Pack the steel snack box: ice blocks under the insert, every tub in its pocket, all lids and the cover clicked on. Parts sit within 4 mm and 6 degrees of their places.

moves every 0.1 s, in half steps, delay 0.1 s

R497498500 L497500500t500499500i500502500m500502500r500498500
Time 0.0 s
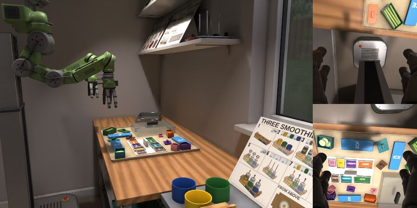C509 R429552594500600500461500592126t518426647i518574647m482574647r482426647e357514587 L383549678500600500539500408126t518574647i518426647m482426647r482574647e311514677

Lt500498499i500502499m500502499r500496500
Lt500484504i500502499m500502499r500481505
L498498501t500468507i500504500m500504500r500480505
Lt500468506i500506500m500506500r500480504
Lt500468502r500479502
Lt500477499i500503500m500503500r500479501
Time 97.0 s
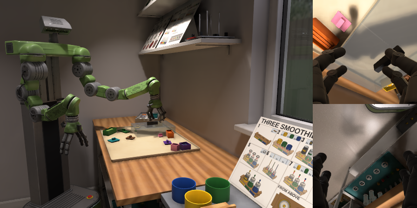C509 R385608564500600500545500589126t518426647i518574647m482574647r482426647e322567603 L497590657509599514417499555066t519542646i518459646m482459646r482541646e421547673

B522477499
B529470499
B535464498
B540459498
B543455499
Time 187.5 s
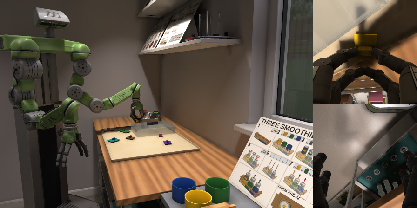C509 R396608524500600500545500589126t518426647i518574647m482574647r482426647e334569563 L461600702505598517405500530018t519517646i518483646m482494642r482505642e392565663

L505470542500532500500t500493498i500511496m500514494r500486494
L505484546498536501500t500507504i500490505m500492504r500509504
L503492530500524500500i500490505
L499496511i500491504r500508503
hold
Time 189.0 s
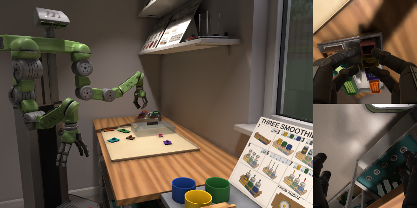C509 R396608524500600500545500589126t518426647i518574647m482574647r482426647e334569563 L465582738502599515404498528020t519518646i518482646m482482646r482518646e408549684

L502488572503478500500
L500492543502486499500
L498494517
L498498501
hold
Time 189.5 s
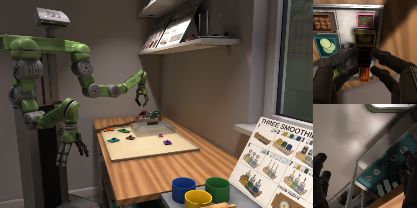C509 R396608524500600500545500589126t518426647i518574647m482574647r482426647e334569563 L466580754498599515401497511020t519518646i518482646m482482646r482518646e414544695

hold
L496512501502500499500
L495532504502500496500
L495548506501500494500
L496556508502500496500
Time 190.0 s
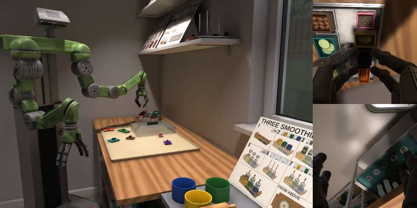C509 R396608524500600500545500589126t518426647i518574647m482574647r482426647e334569563 L466585755500599516401498511020t519518646i518482646m482482646r482518646e413549694

L496548508
L496536505
L498522504
L498516501
L498508501
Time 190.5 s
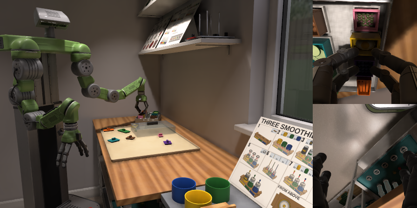C509 R396608524500600500545500589126t518426647i518574647m482574647r482426647e334569563 L466595756501599516401499511020t519518646i518482646m482482646r482518646e412553694

hold
hold
Lt500499500i500501500r500499500
Lt500495500i500504500m500504500r500495500
hold
Lt500496500i500504500m500504500r500495500
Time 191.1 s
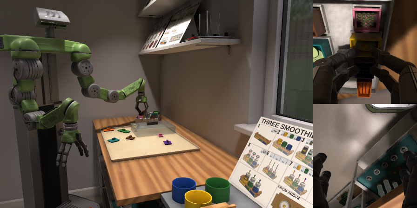C509 R396608524500600500545500589126t518426647i518574647m482574647r482426647e334569563 L466596757501599517401499511015t519515646i518484646m482483646r482516647e412554694

Lt500496500i500505500m500504500r500495500
Lt500496500m500504500
Li500504500m500504500
Lt500497499i500504498m500504498r500495498
Lt500500501i500501500m500500501r500499500
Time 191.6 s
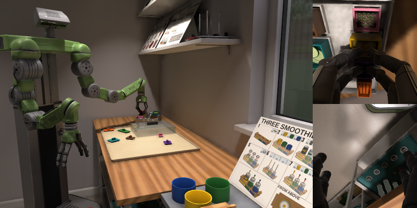C509 R396608524500600500545500589126t518426647i518574647m482574647r482426647e334569563 L466596757501599517401499511002t519509646i518491646m482490646r482508646e412554694

Lt500501500m500501500
L496496498t500501500m500500501
L496482498
L497464500m500501500
L500454500501500502500
L499456498502498503500
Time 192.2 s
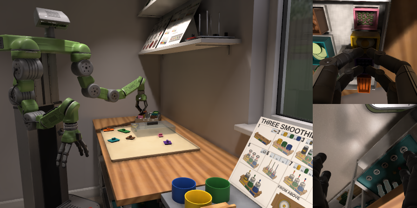C509 R396608524500600500545500589126t518426647i518574647m482574647r482426647e334569563 L465592757501599517401499511003t519510646i518490646m482490646r482509646e412552694

L499470498502498503500
hold
hold
hold
L500498487501510502500t500502500i500498500m500498500r500502500
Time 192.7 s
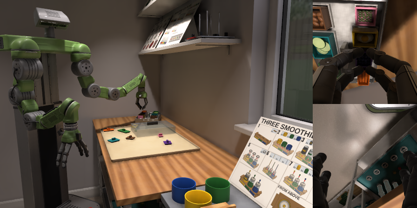C509 R396608524500600500545500589126t518426647i518574647m482574647r482426647e334569563 L466587757499598518401497510003t519510646i518490646m482491646r482509646e413549694

L504500472502522503500t500507500i500493500m500492500r500508500
L507502460504530502500t500508500i500492500m500491500r500509500
L509500453506536501500
Re500502500 L508500448506538501500e483510462
L508502448505540504500m500499500
